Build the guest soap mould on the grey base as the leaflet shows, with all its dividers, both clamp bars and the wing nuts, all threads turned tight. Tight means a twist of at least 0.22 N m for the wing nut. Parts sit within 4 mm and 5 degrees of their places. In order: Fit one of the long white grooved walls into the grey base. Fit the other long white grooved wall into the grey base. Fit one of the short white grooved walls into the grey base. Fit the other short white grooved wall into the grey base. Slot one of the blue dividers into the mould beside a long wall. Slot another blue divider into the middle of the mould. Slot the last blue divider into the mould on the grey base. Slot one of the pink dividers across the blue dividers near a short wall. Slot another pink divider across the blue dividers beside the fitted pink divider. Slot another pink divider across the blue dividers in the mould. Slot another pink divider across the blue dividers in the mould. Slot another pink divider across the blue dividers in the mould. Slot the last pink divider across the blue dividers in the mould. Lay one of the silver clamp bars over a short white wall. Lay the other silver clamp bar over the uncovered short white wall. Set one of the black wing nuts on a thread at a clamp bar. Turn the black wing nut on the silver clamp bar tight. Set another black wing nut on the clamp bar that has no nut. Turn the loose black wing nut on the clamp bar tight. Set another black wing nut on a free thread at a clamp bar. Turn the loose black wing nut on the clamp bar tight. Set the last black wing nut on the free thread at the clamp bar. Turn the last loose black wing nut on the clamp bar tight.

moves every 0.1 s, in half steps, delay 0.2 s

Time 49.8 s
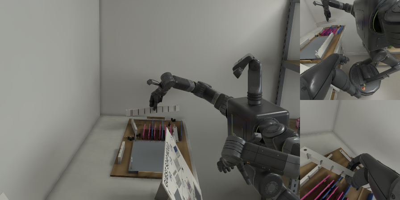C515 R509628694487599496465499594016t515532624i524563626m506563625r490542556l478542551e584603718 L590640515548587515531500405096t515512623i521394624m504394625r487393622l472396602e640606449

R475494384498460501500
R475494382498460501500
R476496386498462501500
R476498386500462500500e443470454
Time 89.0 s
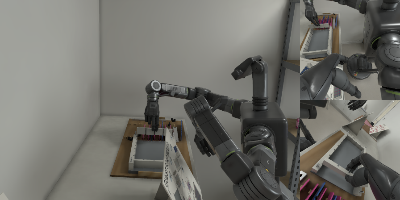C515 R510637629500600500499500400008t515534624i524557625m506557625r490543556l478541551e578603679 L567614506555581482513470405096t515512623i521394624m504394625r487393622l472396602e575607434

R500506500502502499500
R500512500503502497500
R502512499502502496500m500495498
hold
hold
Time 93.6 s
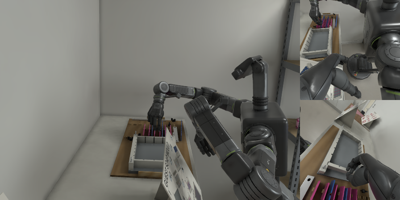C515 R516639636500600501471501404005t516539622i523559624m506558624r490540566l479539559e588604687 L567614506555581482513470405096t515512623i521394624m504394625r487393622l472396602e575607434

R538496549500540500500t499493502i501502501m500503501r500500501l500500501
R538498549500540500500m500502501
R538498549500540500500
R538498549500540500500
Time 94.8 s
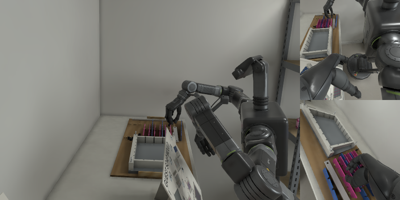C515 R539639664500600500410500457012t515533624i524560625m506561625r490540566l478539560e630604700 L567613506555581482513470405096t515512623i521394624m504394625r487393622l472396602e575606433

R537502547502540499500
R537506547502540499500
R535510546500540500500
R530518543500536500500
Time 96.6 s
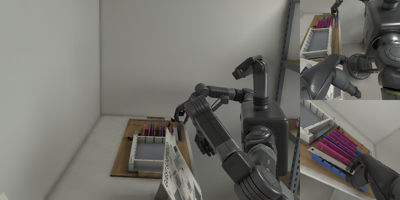C515 R552645681500600500401500511012t515533624i524560625m506561625r490540566l478539560e652607698 L567613506555581482513470405096t515512623i521394624m504394625r487393622l472396602e575607434

R499532498
R500528500
R500520500
R500514500t500501500i500498500m500497500
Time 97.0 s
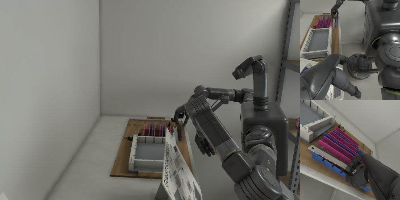C515 R552649681501600500401501511012t515533624i524560625m506561625r490540566l478539560e652607698 L567613506555581482513470405096t515512623i521394624m504394625r487393622l472396602e575607433

R499508498t500504500i500496500m500495500
Rm500495500
Ri500496501m500495500
R500500500t500503501i500496501m500495500
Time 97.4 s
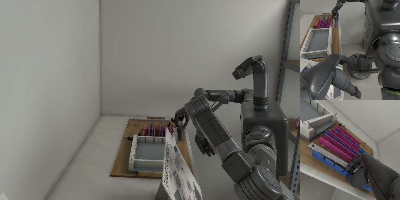C515 R552652681500600500401500511009t515535624i524559625m506558625r490540566l478539560e652607698 L567613506555581482513470405096t515512623i521394624m504394625r487393622l472396602e575607433

Ri500494500m500495500
Rt500502499i499498499m500499499
Rt501507497i499497498m500498498r500500498l500500499
Rt502512495i499496498m499496497r500500497l501500497
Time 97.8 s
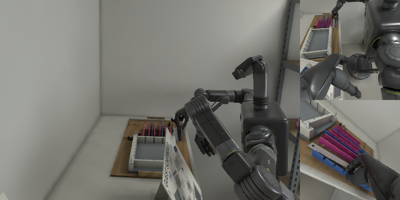C515 R552652681500600500401500510002t515537625i524553626m506553626r490540566l478539560e652607698 L567613506555581482513470405096t515512623i521394624m504394625r487393622l472396602e575606433

Ri499495498
R500486500t501511496i499494498m499493497r500500497l501501497
R500468500r500500497
R498442494r500500497l500500498
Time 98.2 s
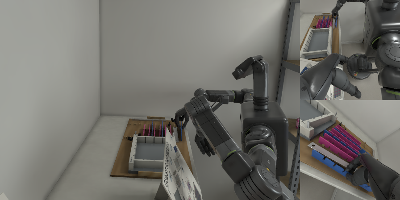C515 R552653681500600500401500511000t515539624i524553626m506553625r490540564l479539557e652607698 L567613506555581482513470405096t515512623i521394624m504394625r487393622l472396602e575607433

R494420487m500494497r500500497l500500498
R487418462500498500500
R477434431500496500500r500501497l500501498
R469460406500496500500
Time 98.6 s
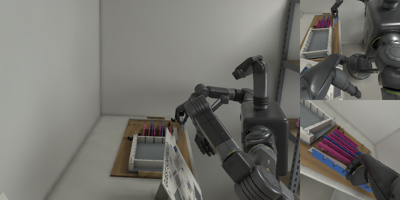C515 R552643680500600500401500511000t515538624i524553625m506553625r490540560l479540554e651607698 L567613506555581482513470405096t515512623i521394624m504394625r487393622l472396602e575607433

R466474396500498503500e419478505
R466486393500498503500i498495498r499501499l500501498e413474499 Le498502501
R465490392500496503500e408470496
R465496392
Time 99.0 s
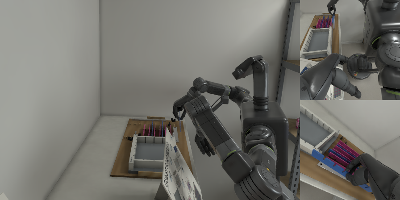C515 R546634664500600500400500509000t515538624i524553625m506553625r490541557l479541552e637604700 L567613506555581482513470405096t515512623i521394624m504394625r487393622l472396602e575606433

R466496393498496501500r500501499
R466498393
R468498392500496503500
R466498393
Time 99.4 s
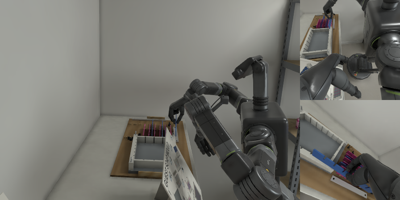C515 R538632643498600500400498506000t515538624i523553625m506553625r490542557l478542551e618599698 L567613506555581482513470405096t515512623i521394624m504394625r487393622l472396602e575607434

R468498392500496503500e393472443
R466498393
R466498393500496503500
R469500396
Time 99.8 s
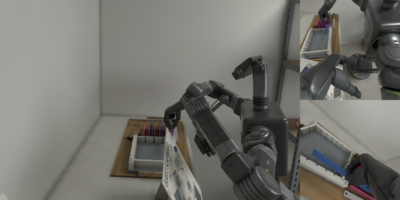C515 R531632622497600500400497504000t515538624i523553625m506553625r490542556l478542551e596595690 L567614506555581482513470405096t515512623i521394624m504394625r487393622l472396602e575607434

R471504402500498503500
R476510418500498503500
R483522442e456500450
R492522468498498501500
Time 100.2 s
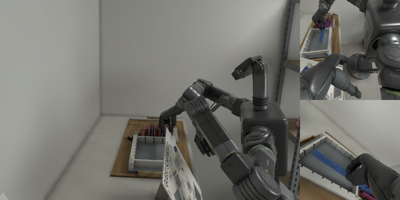C515 R524633602496600500400496503000t515538624i523553625m506553625r490542556l478542551e577591676 L567614505555581482513470405096t515512623i521394624m504394625r487393622l472396602e575607434

R498512488
hold
hold
hold
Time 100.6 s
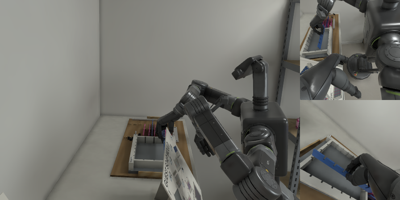C515 R521637593496600500400496501000t515538624i523553625m506553625r490542556l478542551e571592670 L567614505555581482513470405096t515512623i521394624m504394625r487393622l472396602e575607434

R501498502
hold
R503498503
R504496505
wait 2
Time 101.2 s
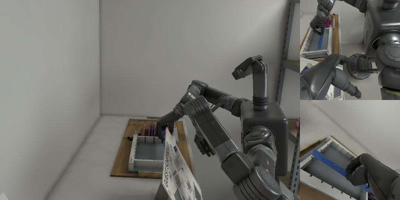C515 R521637593495600500400495501000t515538624i523553625m506553625r490542556l478542551e571592670 L567614505555581482513470405096t515512623i521394624m504394625r487393622l472396602e575607434

R501498502
hold
R501500502
R501504502501500502500
R503508500501498504500t500511496i499496498r500501500
R502512499502498506500
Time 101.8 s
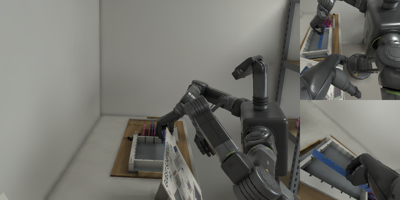C515 R521637594495600500400495501000t515538624i523553625m506553625r490542556l478542551e571592670 L567614505555581482513470405096t515512623i521394624m504394625r487393622l472396602e575607434

R503512500501498504500
hold
R501500502500498503500
hold
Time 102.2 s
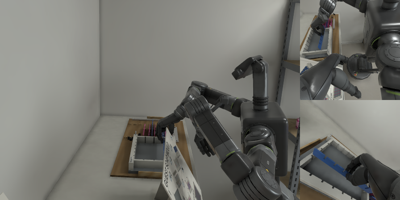C515 R521639593492600501400492500000t515539624i523554625m506553625r490543556l478542551e571594670 L567614505555581482513470405096t515512623i521394624m504394625r487393622l472396602e575607434

hold
hold
R501500502
R501502502503498500500
R501504502503496500500
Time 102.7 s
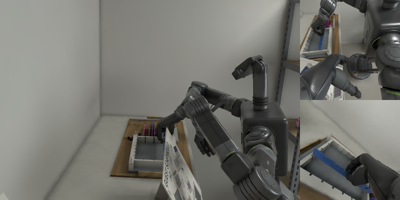C515 R521639593491600501400491499000t515539624i523554625m506553625r490543556l478542551e571594670 L567614505555581482513470405096t515512623i521394624m504394625r487393622l472396602e575607434

R501506502
R503510503
R503508503
hold
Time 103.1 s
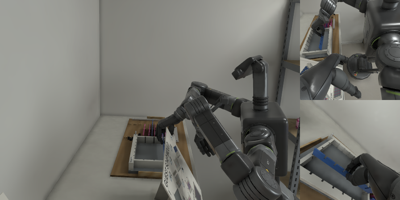C515 R521641593491600502400491497000t515539624i523554625m506553625r490543556l478542551e571594670 L567614505555581482513470405096t515512623i521394624m504394625r487393622l472396602e575607434

hold
R503510500
R503520500
R503526500
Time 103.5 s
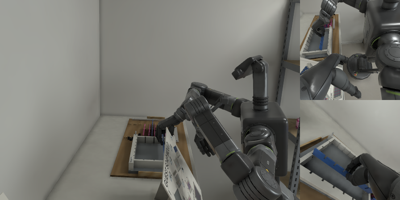C515 R521642593491600502400491497000t515539624i523554625m506553625r490543556l478542551e571595670 L567614505555581482513470405096t515512623i521394624m504394625r487393622l472396602e575607434

R501524502
R501520502
R501518502
R501514502
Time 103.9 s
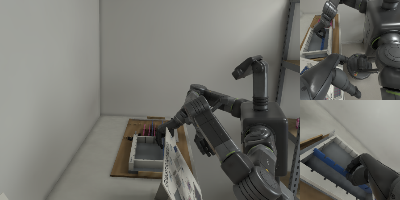C515 R521647593491600502400491498000t515539624i523554625m506553625r490543556l478542551e570598670 L567614505555581482513470405096t515512623i521394624m504394625r487393622l472396602e575607434

R504510502t500511496i500496499
R503504500
hold
R501502502
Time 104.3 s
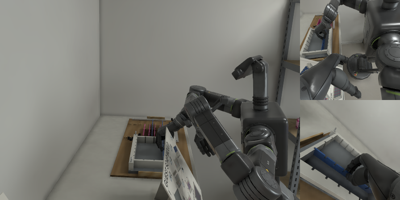C515 R521649593491600502400491497000t515539624i524554625m506553625r490543556l478542551e570600670 L567614505555581482513470405096t515512623i521394624m504394625r487393622l472396602e575607434

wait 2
R501500502t500506498i499498499m500497498
Rt499500500i499500500m500499500
Rt500499500i500501500m500501500
Rt500498500i500502500m500502500
Rt500498500i501502500m500502500
Rt500498500i500503500m500503500
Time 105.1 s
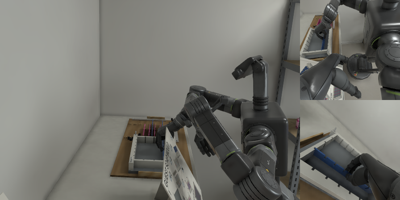C515 R521649593491600502400491497002t514537624i524555626m506554625r490543556l478542551e570600670 L567614505555581482513470405096t515512623i521394624m504394625r487393622l472396602e575607434

Rt500496500i500506500m500506500r500498503l500499503
Rr500497504
Rr500498507l501498506
R503482503t501500501i499500500l500499504e502482499
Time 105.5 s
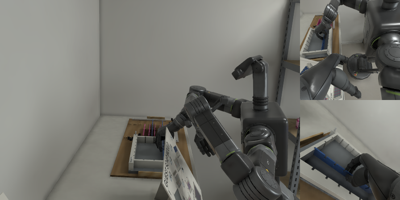C515 R521650593491600502400491497008t514535624i524558625m506558625r490543557l478541551e570600670 L567614505555581482513470405096t515512623i521394624m504394625r487393622l472396602e575607434

R501454504r500500504l500500503
R499440527r500500502l500500502
R492448566500502497500r500500502l501499502
R489468600l501500501
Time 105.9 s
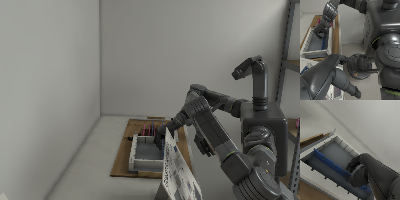C515 R521646593491600502400491497013t515533625i523561625m506561625r490540564l478540557e570597670 L567614505555581482513470405096t515512623i521394624m504394625r487393622l472396602e575607434

R485484616l500500501e576506572
R485494616499502498500l500500501e578508566
R485498616
R485498616499502496500
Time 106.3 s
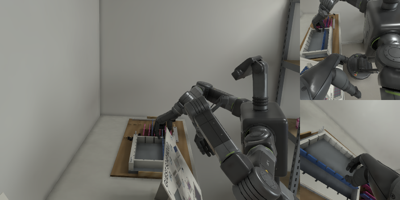C515 R519639610493600502400493498013t515533625i523561625m506561625r490540566l479539559e582596681 L567614506555581482513470405096t515512623i521394624m504394625r487393622l472396602e575607434

R485500619
R485498616499502498500
R485498616499502498500
R485498616500502497500
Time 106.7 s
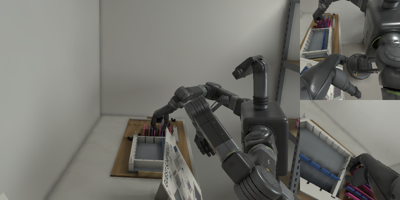C515 R516639633495600502400495499013t515533625i523561625m506561625r490540566l479539560e596599691 L567614505555581482513470405096t515512623i521394624m504394625r487393622l472396602e575607433

R485498616500502497500e542502517
R483498615
R485498616499502498500
R485498616499502498500
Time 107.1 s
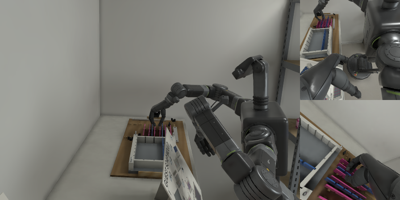C515 R514639656497600501400497501013t515533625i523561625m506561625r490540566l479539560e607601696 L567614506555581482513470405096t515512623i521394624m504394625r487393622l472396602e575607434

R485500616500502497500
R484502612500502497500
R484508606500502497500
R489518587e494504499
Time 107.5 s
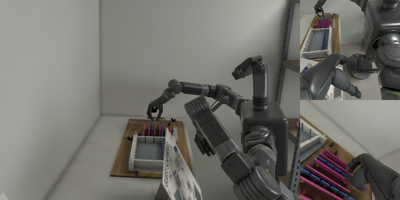C515 R511639679498600500400498502013t515533625i523561625m506561625r490540566l479539560e612602697 L567613506555581482513470405096t515512623i521394624m504394625r487393622l472396602e575607434

R494530562e497504500 Le502498499
R497530534500502500500
hold
hold
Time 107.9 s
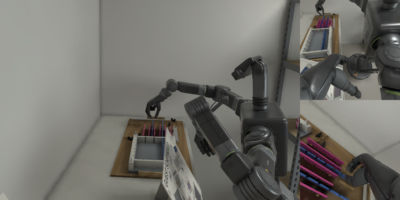C515 R509643697500600500400500503013t515533625i523561625m506561625r490540566l479539560e611604697 L567614506555581482513470405096t515512623i521394624m504394625r487393622l472396602e575607434

hold
hold
hold
hold
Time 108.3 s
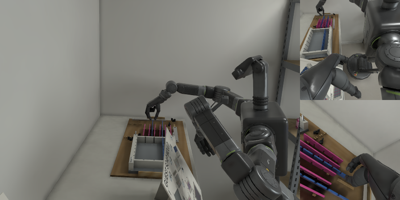C515 R509645698500600500400500503013t515533625i523561625m506561625r490540566l479539560e611604697 L567614506555581482513470405096t515512623i521394624m504394625r487393622l472396602e575607434

hold
hold
R500498497
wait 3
R503510500
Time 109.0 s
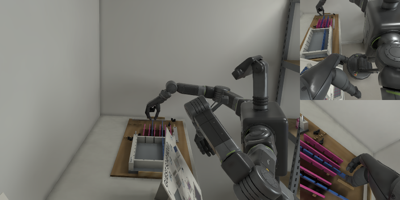C515 R509645698500600500400500503013t515533625i523561625m506561625r490540566l479539560e611604697 L567613506555581482513470405096t515512623i521394624m504394625r487393622l472396602e575607434

R504522499
R504528499
R503526500
R503520500
R502514499t500504500i500497500m500497500
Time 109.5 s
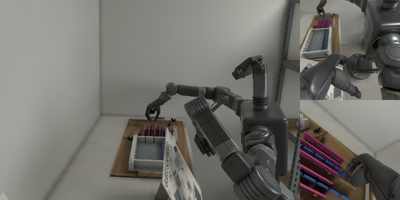C515 R509649698500600500400500503013t515533625i523561625m506561625r490540566l479539560e611605697 L567613506555581482513470405096t515512623i521394624m504394625r487393622l472396602e575607434

R499508498t500506500i500495500m500495500
Rt500506500i500495500m500495500
Rt500506500i500494500m500495500
Rt500505500i500494500m500495500
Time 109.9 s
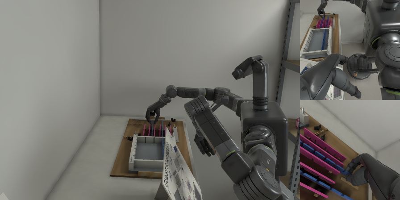C515 R509652698500600500400500503007t515536625i523558626m506558625r490540566l479539560e611607697 L567613506555581482513470405096t515512623i521394624m504394625r487393622l472396602e575607434

Rt500504499i500498499m500499499
Rt501509497i499497498m500498498r500500499l500500499
Rt501514494i499496497m500496497r500500497l501500497
Rt501514494i499493497m499494497
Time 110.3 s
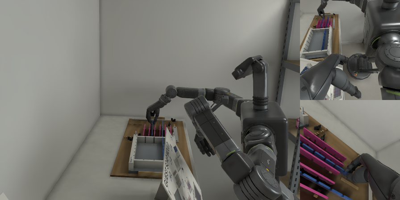C515 R509652698500600500400500503001t515538626i524554626m506555626r490540566l479539560e611607697 L567613506555581482513470405096t515512623i521394624m504394625r487393622l472396602e575607434

Rt501513495r500500497l501501497
R502486499r500500497l501500498
R502466499l500500498
R501438494r500500497l500500498
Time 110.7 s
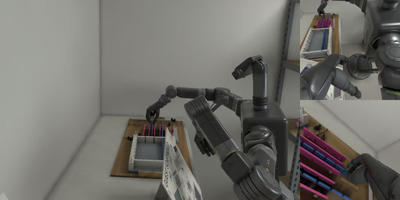C515 R509652698500600500400500503000t515541624i524555625m506555625r490540563l479539556e611607697 L567613506555581482513470405096t515512623i521394624m504394625r487393622l472396602e575607434

R501414486
R502412459r500501497l500501498
R504432424e495474497
R505460397498498501500e495478497 Le500500500
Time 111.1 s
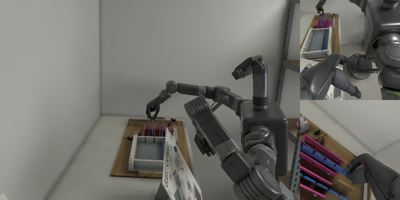C515 R509642697500600500400500503000t515541624i525555625m506555625r490540559l479540554e611604697 L567613506555581482513470405096t515512623i521394624m504394625r487393622l472396602e575607434

R505478387r499501498l500501499e491482495
R505484384
R507494383498500501500
R506496381r500502499l500501499
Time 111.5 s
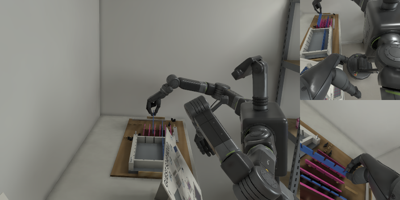C515 R509633679499600499400499503000t515541624i525555625m506555625r490541557l479541552e609599696 L567613506555581482513470405096t515512623i521394624m504394625r487393622l472396602e575607434

R505498384498498501500
R507498383497498503500e457486479
R507498383e454482476
R507498383e446482469
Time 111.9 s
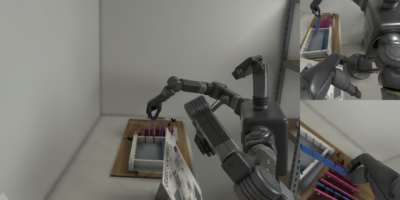C515 R509632656498600499400498502000t515541624i525555625m506555625r490543556l478542551e603598694 L567614506555581482513470405096t515512623i521394624m504394625r487393622l472396602e575607434

R505498384498500501500e442482465
R507500386
R506502391497498503500
R506510407t502513496i497492497
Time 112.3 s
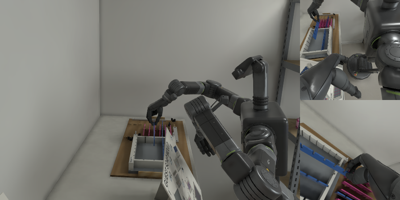C515 R510632633497600498400497502000t515541624i525555625m506555625r490543556l478542551e593594688 L567613506555581482513470405096t515512623i521394624m504394625r487393622l472396602e575607434

R505522434
R503524463
R504514486
hold
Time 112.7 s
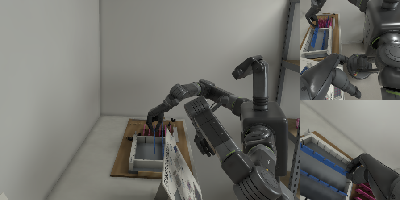C515 R510634614496600497400496501000t515541625i523555625m506555625r490543556l478542551e582594681 L567614505555581482513470405096t515512623i521394624m504394625r487393622l472396602e575607434

hold
hold
hold
hold
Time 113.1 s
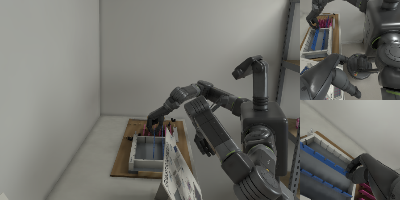C515 R510636612496600497400496501000t515541625i523555625m506555625r490543556l478542551e581594680 L567614505555581482513470405096t515512623i521394624m504394625r487393622l472396602e575607434

R501498504
hold
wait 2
R501504502497500500500
R501508502496500498500
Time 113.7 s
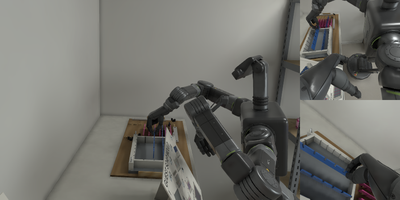C515 R510636613496600497400496501000t515541625i523555625m506555625r490543556l478542551e581594680 L567614505555581482513470405096t515512623i521394624m504394625r487393622l472396602e575607434

R501512502495498497500
R501510502495498497500
R504506502
R504502502
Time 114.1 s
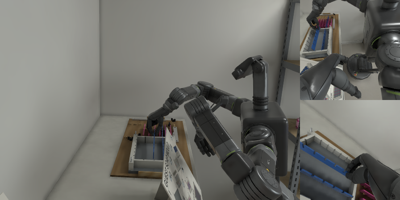C515 R510638613497600495400497501000t515541625i523555625m506555625r490543556l478542551e581596681 L567614505555581482513470405096t515512623i521394624m504394625r487393622l472396602e575607434

hold
hold
hold
R501498502
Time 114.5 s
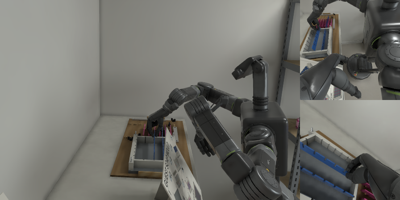C515 R510639613498600493400498501000t515541625i523555625m506555625r490543556l478542551e581597681 L567614505555581482513470405096t515512623i521394624m504394625r487393622l472396602e575607434

R501500502
R501504502
R501508502
R501510502
R503506500t501513495m500495498
hold
